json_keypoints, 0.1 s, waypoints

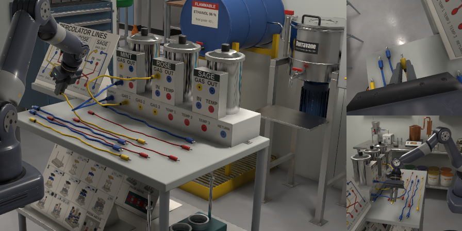R 537 339 82, 0 53 -85, 100 0 0, 13. Base. Camera -716 -1407 703, 70 64 -32, 68 -73 2
{"arm": {"points": [536.6, 275.4, 183.5, 520.2, 338.7, 81.5, 553.6, 338.7, 81.6]}, "base": [0.0, 0.0, 0.000]}

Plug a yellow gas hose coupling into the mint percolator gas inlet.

{"arm": {"points": [538.5, 260.1, 205.8, 528.7, 323.4, 103.9, 548.8, 323.4, 103.9]}, "base": [0.0, 0.1, 0.001]}
